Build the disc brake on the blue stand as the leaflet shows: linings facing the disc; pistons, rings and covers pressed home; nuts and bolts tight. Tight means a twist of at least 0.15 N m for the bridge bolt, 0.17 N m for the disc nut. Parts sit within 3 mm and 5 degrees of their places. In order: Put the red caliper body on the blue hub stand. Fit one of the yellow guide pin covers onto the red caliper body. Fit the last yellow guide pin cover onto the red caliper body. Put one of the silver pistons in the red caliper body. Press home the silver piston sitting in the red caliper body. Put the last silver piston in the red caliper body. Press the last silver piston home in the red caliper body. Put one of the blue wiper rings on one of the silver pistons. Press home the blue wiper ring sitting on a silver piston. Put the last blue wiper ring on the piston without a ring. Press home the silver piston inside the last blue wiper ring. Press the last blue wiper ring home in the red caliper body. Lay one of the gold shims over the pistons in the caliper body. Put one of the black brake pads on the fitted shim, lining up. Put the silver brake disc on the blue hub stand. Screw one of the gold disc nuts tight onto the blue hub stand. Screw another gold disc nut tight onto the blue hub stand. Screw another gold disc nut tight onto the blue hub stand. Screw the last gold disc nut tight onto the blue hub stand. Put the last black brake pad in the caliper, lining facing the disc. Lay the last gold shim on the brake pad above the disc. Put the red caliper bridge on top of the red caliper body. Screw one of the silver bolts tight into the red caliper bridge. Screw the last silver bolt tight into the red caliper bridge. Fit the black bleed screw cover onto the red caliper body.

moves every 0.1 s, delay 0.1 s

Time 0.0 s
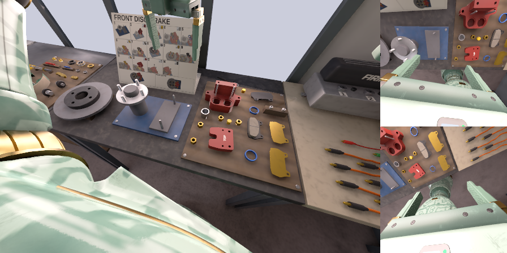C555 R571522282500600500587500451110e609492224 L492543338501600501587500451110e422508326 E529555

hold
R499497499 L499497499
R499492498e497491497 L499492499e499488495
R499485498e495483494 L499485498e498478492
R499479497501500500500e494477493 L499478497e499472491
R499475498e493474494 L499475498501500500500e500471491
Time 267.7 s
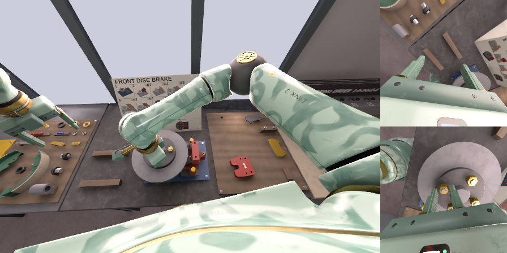C554 R469623296501600501427499568030e534546318 L391594307500600500573500569089e366542239 E488554

R500502499500488500500
hold
R500501500
R501500500500500501477
hold
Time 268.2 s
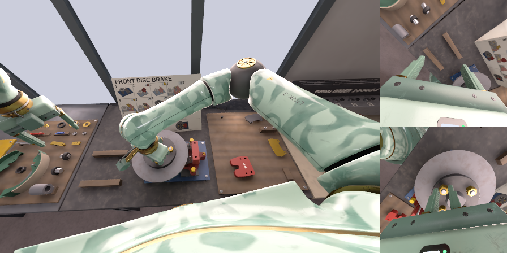C554 R469624296501600501411500545023e535549318 L391594307500600500573500569089e366542239 E488554

R501500499500504500500
R501500499500522500500
R501500499500542500500
R501500499500552499500
R501500499500554499500
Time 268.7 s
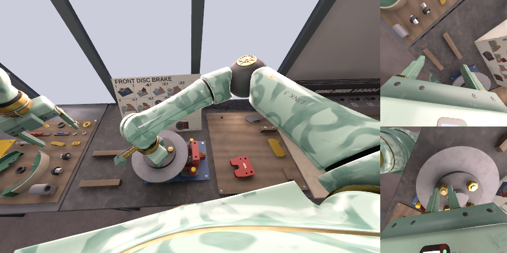C554 R469624296500600501428499570020e535547318 L391594307500600500573500569089e366542239 E488554

R501500499500554499500
R501500499500554499500
R501500499500553499500e494489498
R501500499500553499500
R502500498500554500500
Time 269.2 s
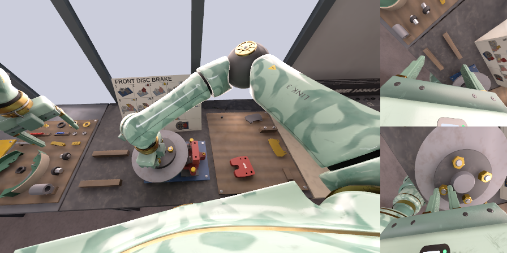C554 R468624296500600501518499598020e532540317 L391594307500600500573500569089e366542239 E488554

R502500498500554500500
R502500498500553499500
R502500498500553499500
R502500498500554499500
R502500498500554499500
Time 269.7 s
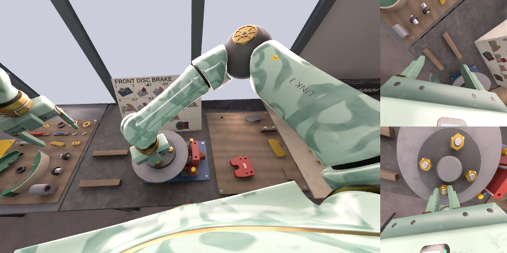C554 R469624296500600501592500540020e529532315 L391594307500600500573500569089e366542239 E488554

R502500498500554499500
R502500498500550499500
R502500498500532499500
hold
hold
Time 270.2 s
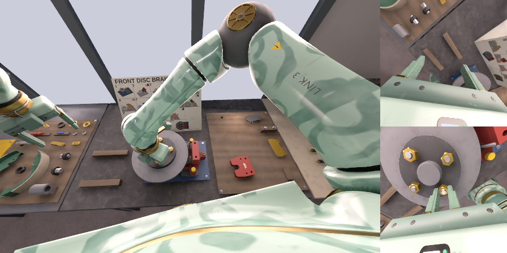C554 R469624296500600501592501460020e525525312 L391594307500600500573500569089e366542239 E488554

hold
R502500498499502499510
R502500498499502499503
R502492499500501500500
R502477501
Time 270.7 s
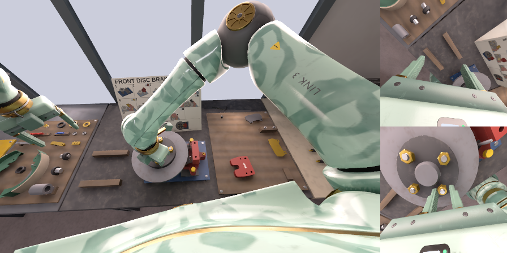C554 R469624296501600501589500455028e524525312 L391594307500600500573500569089e366542239 E488554

R514473507500498500540
R532483517500494500540
R545498526500492500540
R550507530499492500540
R552511531499492500540
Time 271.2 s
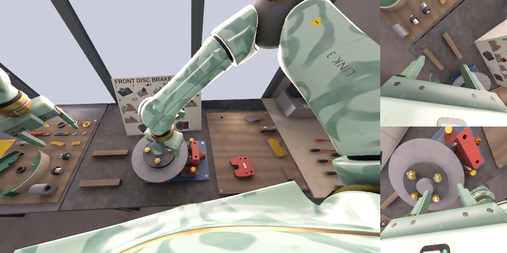C554 R483616304500600501593501462079e537518316 L391594307500600500573500569089e366542239 E488554

R553511530500491500516
R553511530500491499500e554511506
R552512531500492499500e560522503 Le500502500
R552512531500492500500e563527498
R552511532501491500500e562527492
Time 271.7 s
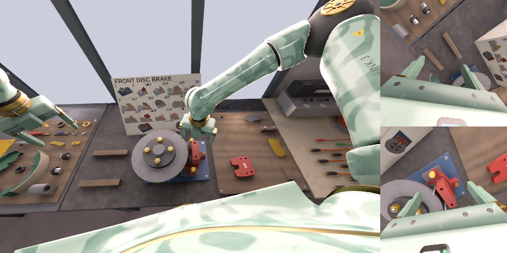C554 R511622321500600500597500477110e568525320 L391594307500600500573500569089e366543239 E488554

R553512531501491500500
R552512531501492500500
R551511532500492500500e541517483
R551511531500492500500e537520482
R553511531501491500500
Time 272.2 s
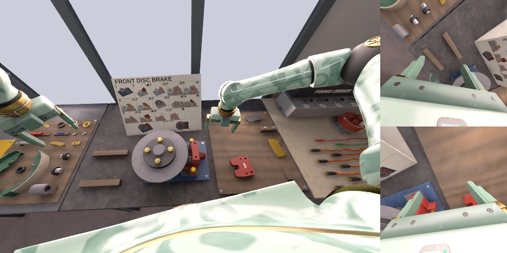C554 R539629338500600500600500493110e595537314 L391594307500600500573500569089e366543239 E488554

R552511532501491500500
R552511532501491499500
R552512531500492499500
R552512531500492500500
R552511532501491500500
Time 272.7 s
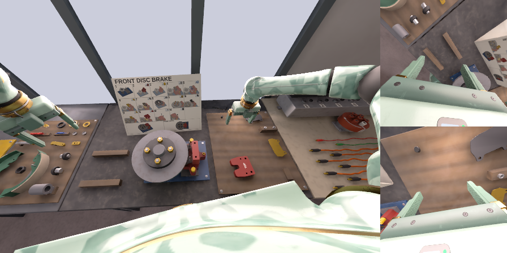C554 R565634352500600500600500507110e608543306 L391594307500600500573500569089e366543239 E488554

R552511532501491500500
R552511532501491500500
R546513529501492500500
R535517522501494500500
R520515514
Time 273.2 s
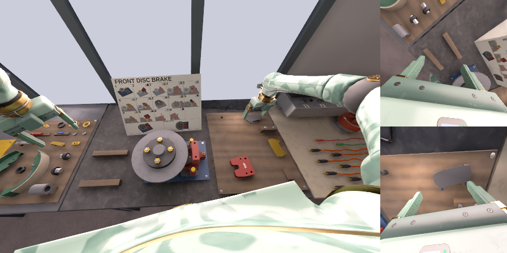C554 R594642369499600500597501524110e607552305 L391594307500600500573500569089e366543239 E488554

R507507507501498499500
R500501502501499499500
hold
hold
hold
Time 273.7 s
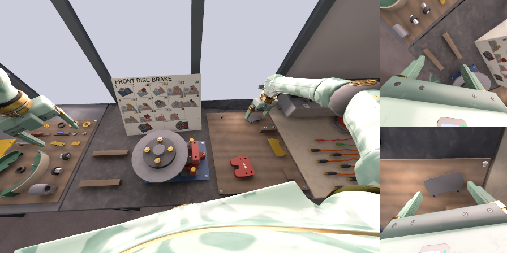C554 R597645372500600500597500526110e603556307 L391594307500600500573500569089e366543239 E488554

hold
R499499501
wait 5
R500500500
hold
hold
hold
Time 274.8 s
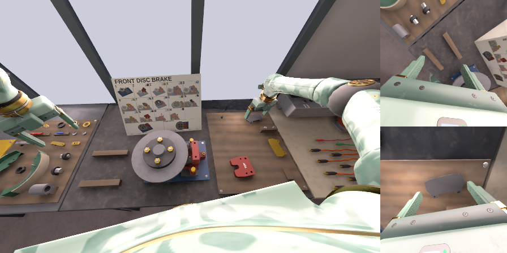C554 R597645372500600500597500526110e603556307 L391594307500600500573500569089e366543239 E488554

hold
hold
R500499499
hold
R501500499
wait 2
R501504501
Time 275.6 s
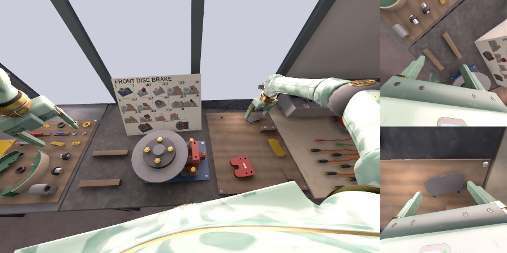C554 R597645372500600500597500526110e603556307 L391594307500600500573500569089e366543239 E488554

R502510502
R502515502
R501516501
R500511500500500500500
R500505500
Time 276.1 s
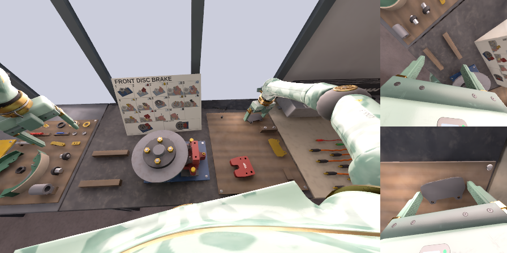C554 R598650373500600500597500526110e599561308 L391594307500600500573500569089e366542239 E488554

hold
hold
R500500499500500500460
R500500499500500500460
R500500500500500500460
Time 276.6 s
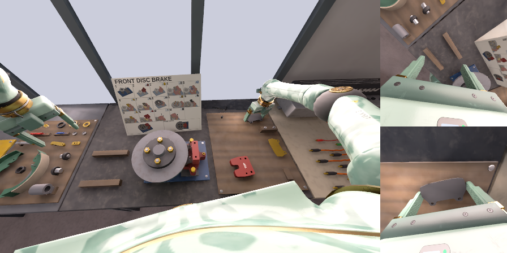C554 R598652373500600500597500526105e598562309 L391594307500600500573500569089e366543239 E488554

R500500500500500500490
R500500500500500500490
R500500500500500500490
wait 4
R491489493500496500500e513483498
R479479486500492500500
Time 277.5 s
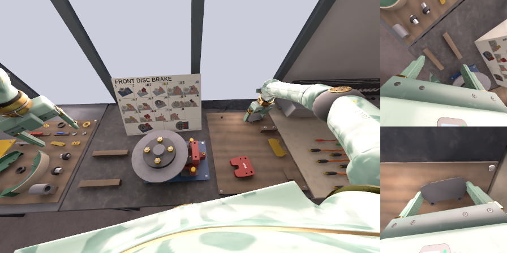C554 R598652372500600500596500526103e597562309 L391594307500600500573500569089e366542239 E488554

R465475477500487500500
R454476470500483501500
R448478467500481501500
R447480467500481501500
R447480467499481500500e499486502
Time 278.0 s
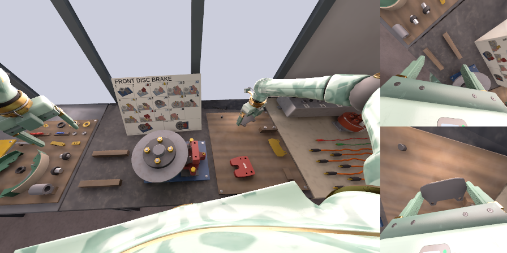C554 R576640359500600501586500551103e608549305 L391594307500600500573500569089e366542239 E488554

R448480467499480500500e494486506
R448480468500480501500e491488508
R448481467500480501500
R448480468499481500500
R448480468499481500500
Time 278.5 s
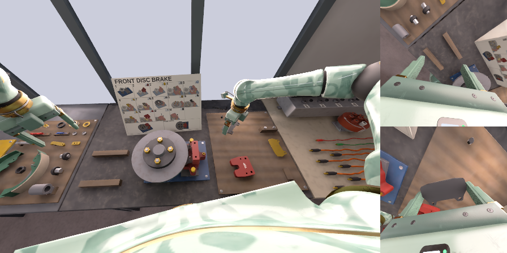C554 R549631343500600500563500578103e605543308 L391594307500600500573500569089e366543239 E488554

R448480468500481500500
R449481467500480500500
R449481467500480501500
R449481468500481501500
R449481468500481500500
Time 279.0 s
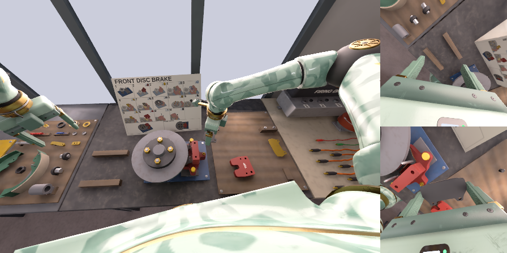C554 R521622326500600500532500595103e590539316 L391594307500600500573500569089e366542239 E488554

R449482469500481500500
R451485469499482501500
R455492471499483501500
R470508480500489501500
R485522491500495500500
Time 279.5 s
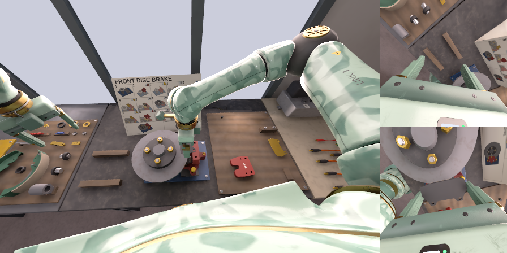C554 R498615311501600500502500600103e565536322 L391594307500600500573500569089e366542239 E488554

R496518498
R500506500500499501500
hold
R501499499
hold
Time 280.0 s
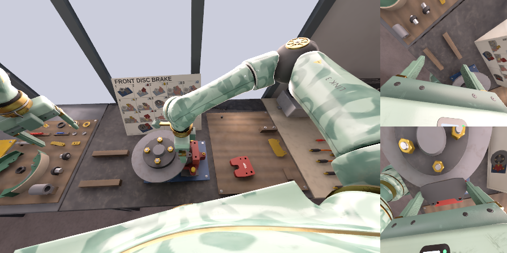C554 R494622309500600500497500600103e561541322 L391594307500600500573500569089e366543239 E488554

hold
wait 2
R500503500500500499500
R501507500
R501508500
R500506500501500500500
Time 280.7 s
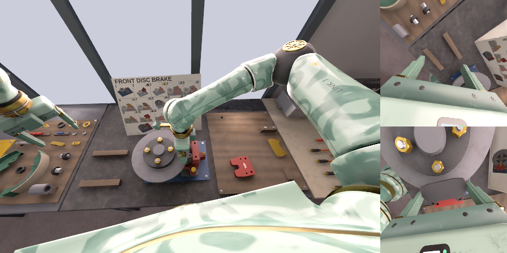C554 R494624309501600500497500600103e560542322 L391594307500600500573500569089e366542239 E488554

R500505500
R500506500
R500506499
R500506499
R500505500
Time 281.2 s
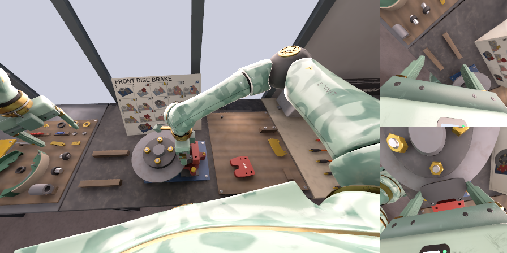C554 R494628309501600500497500600103e559545322 L391594307500600500573500569089e366542239 E488554

R501505500
R501503499
hold
hold
R500500499500500500510
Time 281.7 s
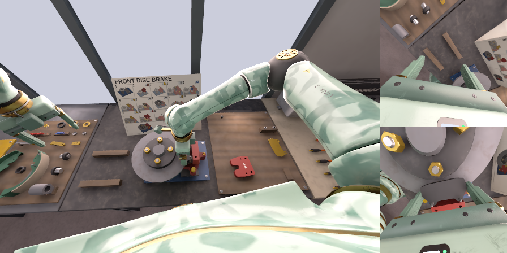C554 R494630309501600500497500600103e559546322 L391594307500600500573500569089e366543239 E488554

hold
R500500500
hold
R501492500
R503477500
R515474502
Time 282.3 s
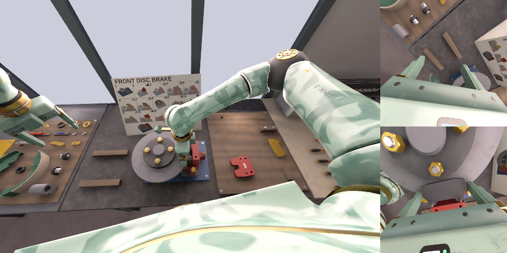C554 R494629309501600500497500600110e559546322 L391594307500600500573500569089e366542239 E488554

R533484504500499500500
R549498506
R557506507500499500500
R559510506
R559511506500499500500
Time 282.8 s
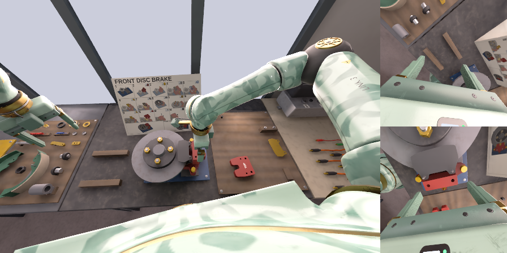C554 R510623311501600500495500600110e579540320 L391594307500600500573500569089e366543239 E488554

R559512506
R559512507500499500500
R559512507
R559511507500499499500
R559511507500499499500
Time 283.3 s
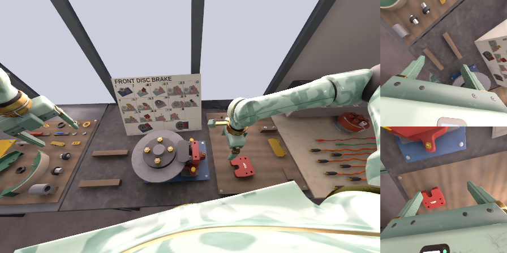C554 R544629316500600500494500600110e609544304 L391594307500600500573500569089e366542239 E488554

R558512508500499500500
R559512508500499500500
R559511508
R559511508501499500500
R559511508
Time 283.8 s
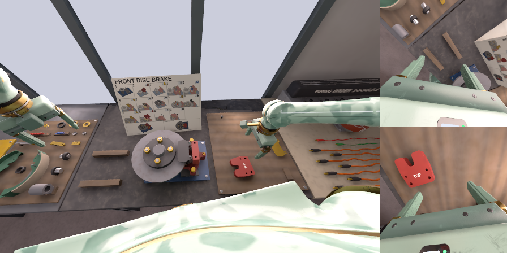C554 R576636319500600500492500600110e628545283 L391594307500600500573500569089e366543239 E488554

R559512508500499499500
R559512508500498499500
R551513506
R539515505
R524513503
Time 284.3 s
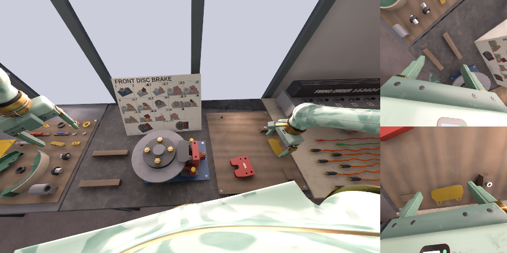C554 R607642323500600499489501599110e633545270 L391594307500600500573500569089e366543239 E488554

R510507502
hold
hold
hold
hold
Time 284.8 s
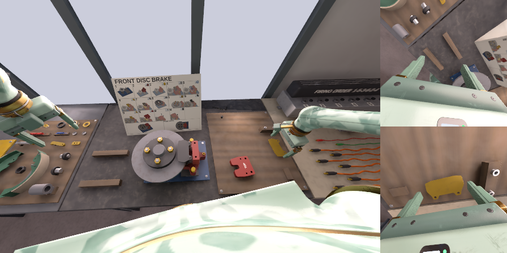C554 R613646324500600500489500599110e633545271 L391594307500600500573500569089e366543239 E488554

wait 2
R501505500
R502510501500499501500
R502513501
R501512501
R501508500
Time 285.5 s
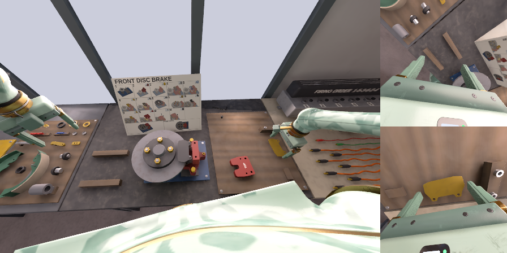C554 R613650324500600500488500599110e632546273 L391594307500600500573500569089e366542239 E488554

hold
R500501500
hold
R500500500501500500489
hold
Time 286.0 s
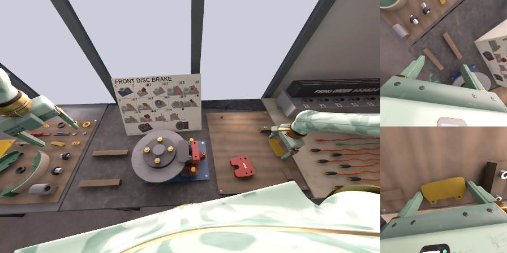C554 R614652325500600500488500599110e632547275 L391594307500600500573500569089e366543239 E488554

R500499499500500500500
hold
hold
hold
R487488498
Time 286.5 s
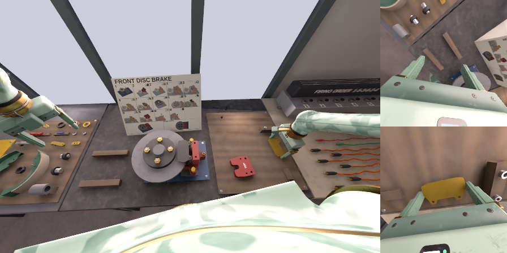C554 R614652324500600500488500599103e632547274 L391594307500600500573500569089e366542239 E488554

R472478496
R455477494500501500500
R443480492
R437482491e491499520
R437483491499501500500e487499527
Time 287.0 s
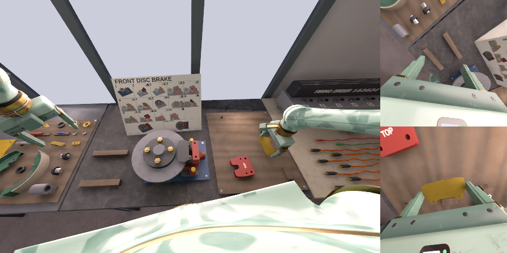C554 R593642322500600501489499599103e632546274 L391594307500600500573500569089e366543239 E488554

R438483491e483499532
R437483490500502501500e479501534
R437482490e473499538
R437483491499501500500
R438483491499501500500
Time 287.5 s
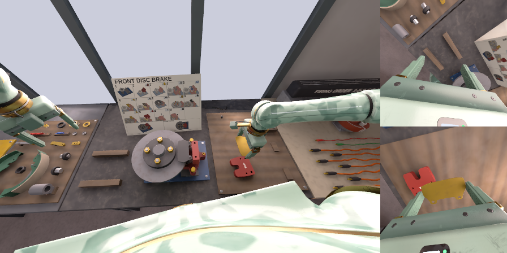C554 R559633318500600501491499600103e622545292 L391594307500600500573500569089e366542239 E488554

R437483491
R437482491500501501500
R438482491500502500500
R438482492
R437483491
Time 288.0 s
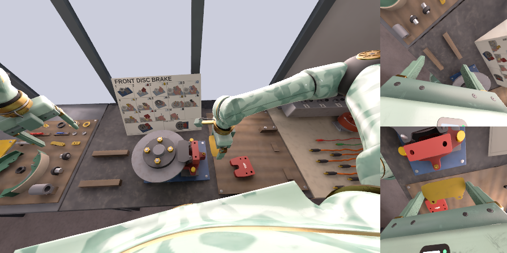C554 R525624313500600501494499600103e596543313 L391594307500600500573500569089e366542239 E488554

R437483492500501501500
R440486492
R454498493500501501500
R470510496
R486511499
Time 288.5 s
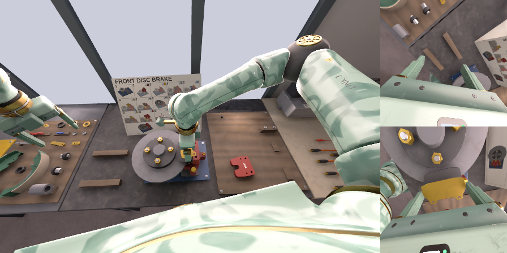C554 R496619309500600501496499600103e566540322 L391594307500600500573500569089e366542239 E488554

hold
hold
hold
hold
hold
hold
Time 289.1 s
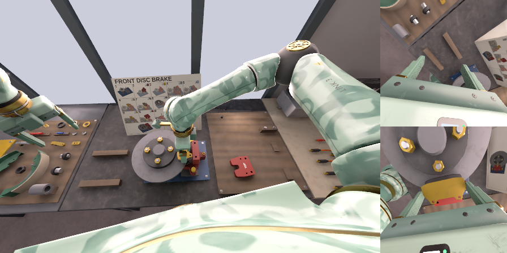C554 R494622309499600501496499600103e562542322 L391594307500600500573500569089e366542239 E488554

R500505499
R499509500500501499500
R499510500
R500508500500500500500
R501507500
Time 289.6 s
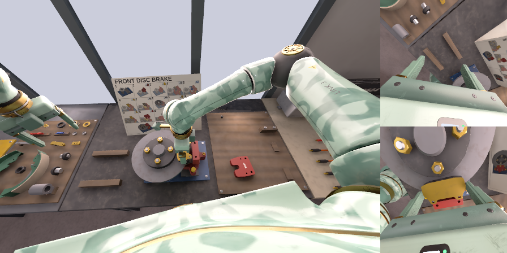C554 R494625309500600501496499600103e560544322 L391594307500600500573500569089e366542239 E488554

R501507500
hold
hold
hold
R500501499499500500510
hold
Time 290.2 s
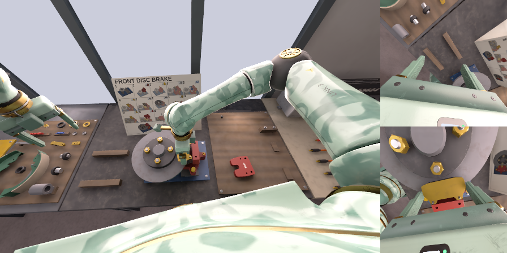C554 R494627309500600501496499600103e560546322 L391594307500600500573500569089e366543239 E488554

hold
hold
R502492499
R505478499
R518477498500499500496
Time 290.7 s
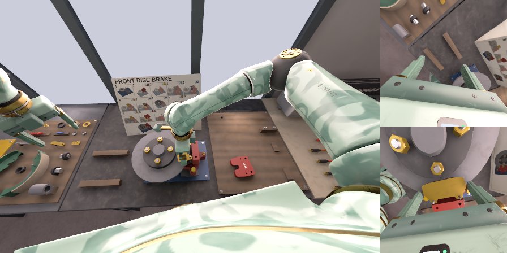C554 R494626309500600500496500600110e561545322 L391594307500600500573500569089e366542239 E488554

R536490494500497500500
R551506492500497500500
R557515491500497500500
R557519490499497500500
R557520490499497500500
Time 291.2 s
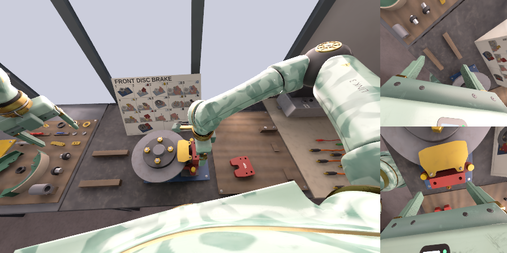C554 R513624306499600501492499600106e580543319 L391594307500600500573500569089e366542239 E488554

R557520491500497499500
R557519491500497499500
R557519491500497500500
R556520491500497500500
R549520492
